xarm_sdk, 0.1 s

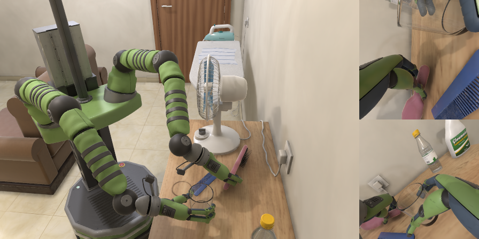R 866 61 944, -8 91 -40, 100 8 0, 83, tips 15 -9 144, 23 89 144, 6 91 144. L 837 231 925, -8 70 -71, -100 -8 3, 19, tips 15 -27 147, 22 -61 145, 6 -61 144. Camera 1325 -322 1676, -68 47 -56, 60 80 -6
right.set_servo_cartesian([865.9, 61.4, 944.0, -179.8, -66.1, 94.5])
right.set_gripper_position(600)
right.move_thumb(15.0, -8.8, 144.4)
right.move_index(23.0, 88.6, 143.9)
right.move_middle(6.1, 90.5, 144.2)
left.set_servo_cartesian([837.3, 231.4, 924.6, 177.5, 44.4, -87.0])
left.set_gripper_position(138)
left.move_thumb(15.5, -26.6, 146.7)
left.move_index(22.4, -60.7, 144.8)
left.move_middle(6.3, -60.9, 144.2)

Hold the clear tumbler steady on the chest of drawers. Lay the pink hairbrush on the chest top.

right.set_servo_cartesian([866.0, 61.5, 943.8, -179.6, -66.1, 94.3])
right.set_gripper_position(496)
right.move_thumb(15.8, 1.7, 146.9)
right.move_index(22.1, 76.8, 142.9)
right.move_middle(6.0, 86.4, 143.9)
left.set_servo_cartesian([837.4, 231.5, 924.7, 177.5, 44.4, -87.0])
left.set_gripper_position(239)
left.move_thumb(15.5, -15.6, 146.7)
left.move_index(22.5, -68.1, 143.7)
left.move_middle(6.3, -68.9, 143.5)
